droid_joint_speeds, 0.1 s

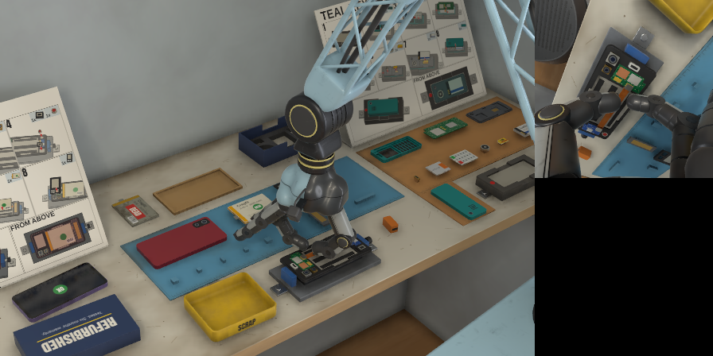R joints -4 25 3 129 -2 25 -14, 547 59 898, 1 1 -100, 93 38 1, 6, tips 0 -16 158, 30 121 160, 0 14 160, -30 118 163. Torso joints 496. Camera -302 940 1872, 61 -56 -56, -67 -74 1

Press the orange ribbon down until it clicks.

[0.54, 0.04, 0.48, 0.02, -0.45, 0.00, -1.48, 0.96, 0.000, 0.000, 0.000, 0.000, 0.000, 0.000, 0.000, 0.000, 0.000, 0.000, 0.000, 0.000, 0.000]
